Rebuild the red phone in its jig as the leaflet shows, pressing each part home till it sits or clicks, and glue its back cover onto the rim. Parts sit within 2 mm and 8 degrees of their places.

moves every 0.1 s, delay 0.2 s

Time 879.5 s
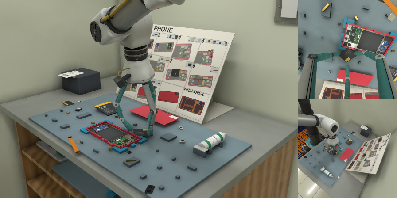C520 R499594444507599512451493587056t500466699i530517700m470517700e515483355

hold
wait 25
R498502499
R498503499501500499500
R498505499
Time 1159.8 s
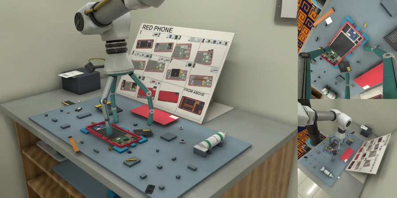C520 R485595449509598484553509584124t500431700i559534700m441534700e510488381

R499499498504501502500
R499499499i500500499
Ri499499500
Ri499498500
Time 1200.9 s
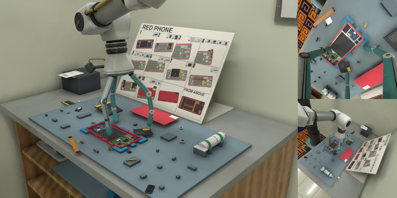C520 R485595448508598484554509584124t500431700i559534699m441534700e510488380

R499499498504500502500
hold
hold
R499500500501500500500i500499500
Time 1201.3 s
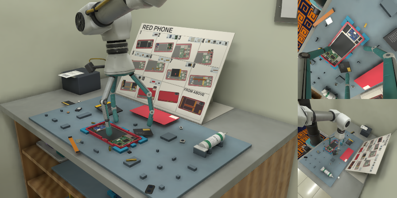C520 R485595448507599487554508584125t500431700i560535699m441534700e511487379

hold
hold
Ri499500500
R498502500498500499500
R498503500495500498500
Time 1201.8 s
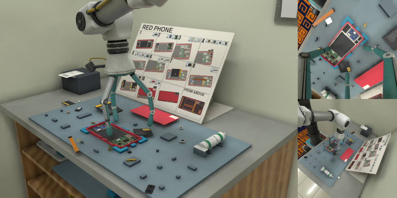C520 R486594448506599488554507584125t500431700i560534699m441534700e511487377

hold
R498501501497500498500
hold
hold
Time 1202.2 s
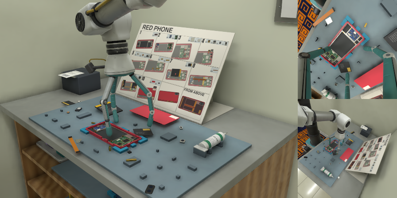C520 R485595448508599485554509584124t500431700i559534699m441534700e510487380

hold
hold
hold
hold
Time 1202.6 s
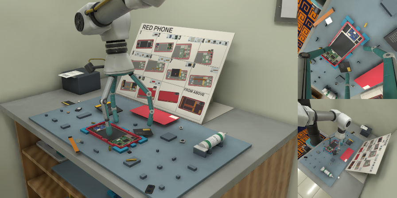C520 R485595448509598484554509584124t500431700i559534699m441534700e510487380

hold
hold
Ri501501501
hold
hold
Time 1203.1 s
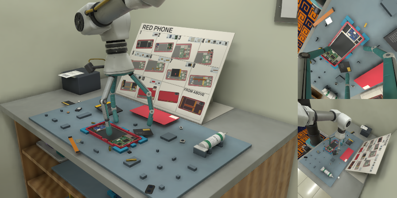C520 R485595448508598484554509584124t500431700i559534699m441534700e510487380

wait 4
Ri501502500
hold
hold
R499501498502500501500
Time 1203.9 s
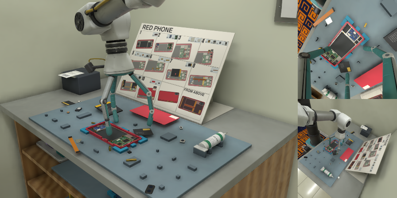C520 R485595448508598484554509584124t500431700i559534700m441534700e510487380

R499499498504500502500i501502499
hold
Ri500500499
Ri500499500
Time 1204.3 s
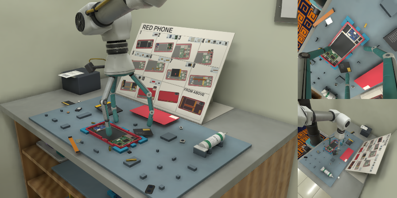C520 R485595448507599487554507584125t500431700i560536699m441534700e511487378

hold
hold
hold
hold
R498502500498500499500
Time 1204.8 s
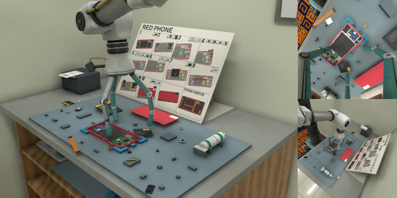C520 R485594448506599488554507584125t500431700i560535699m441534700e511487377

R498503501496500498500
R498503501496500497500
R499502500497500498500
hold
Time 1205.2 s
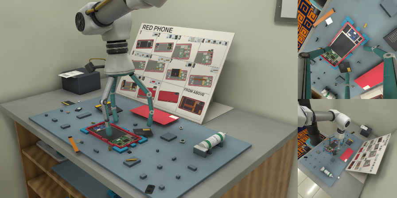C520 R485595448508599486554508584125t500431700i560535699m441534700e511487379

Ri499500501
hold
hold
hold
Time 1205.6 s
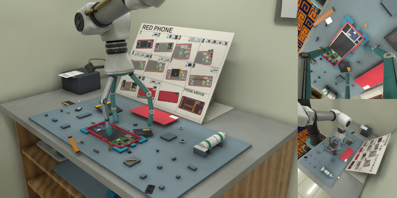C520 R485595448508598484554509584125t500431700i560535699m441534700e510488380

hold
hold
hold
Ri498499501
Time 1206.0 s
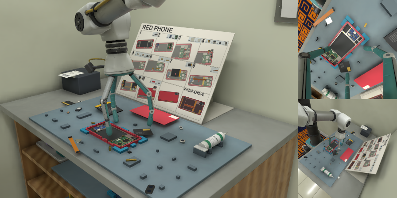C520 R485595448508598485554509584125t500431700i560535699m441534700e510488380

hold
hold
Ri498499500
hold
Ri497499500
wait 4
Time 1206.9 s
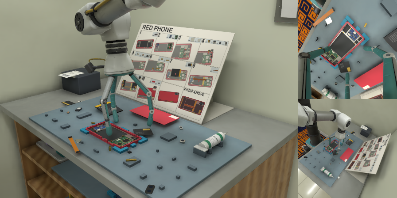C520 R485595448508598485554509584125t500431700i560534699m441534700e510488380

R499500498502500501500
R499499498504500502500
hold
Ri501500500
hold
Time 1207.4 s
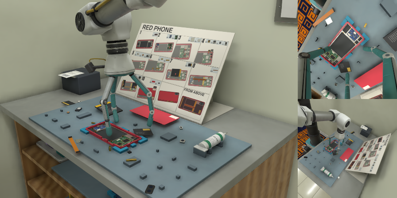C520 R485595448507599487554507584123t500431700i557534700m441534700e511488378

R498500500i502501500
hold
hold
R499502500498500499500
R498503501496500498500
